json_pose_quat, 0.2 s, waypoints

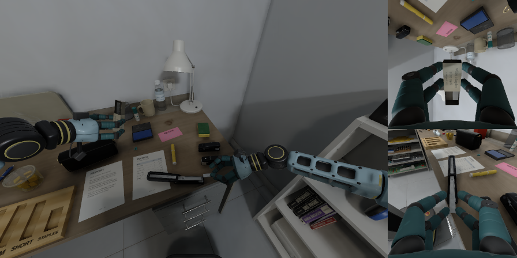R 404 -82 71, 1 88 -47, 100 -1 0, 18, tips 18 -18 131, 19 17 131, -19 13 133, -19 -12 132. L 489 272 244, 79 -37 -49, 43 90 1, 29, tips 19 22 131, 19 -23 131, -19 -22 131, -19 22 131. Base. Head 0 42. Camera 136 0 541, 74 0 -67, 0 -100 0
{"right": {"position": [0.404, -0.082, 0.071], "rotation": [0.362, -0.609, -0.603, -0.367], "gripper": 0.018, "thumb": [0.018, -0.018, 0.131], "index": [0.019, 0.017, 0.131], "middle": [-0.019, 0.013, 0.133], "ring": [-0.019, -0.012, 0.132]}, "left": {"position": [0.489, 0.272, 0.244], "rotation": [0.494, 0.194, 0.841, -0.106], "gripper": 0.029, "thumb": [0.019, 0.022, 0.131], "index": [0.019, -0.023, 0.131], "middle": [-0.019, -0.022, 0.131], "ring": [-0.019, 0.022, 0.131]}, "base": [0.000, 0.000, 0.000], "head": [0.001, 0.732]}

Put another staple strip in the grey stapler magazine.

{"right": {"position": [0.404, -0.072, 0.070], "middle": [-0.019, 0.007, 0.131], "ring": [-0.019, -0.006, 0.130]}, "left": {"gripper": 0.014, "thumb": [0.019, 0.016, 0.129], "index": [0.018, -0.014, 0.129], "middle": [-0.020, -0.014, 0.129], "ring": [-0.020, 0.014, 0.129]}, "head": [0.002, 0.732]}
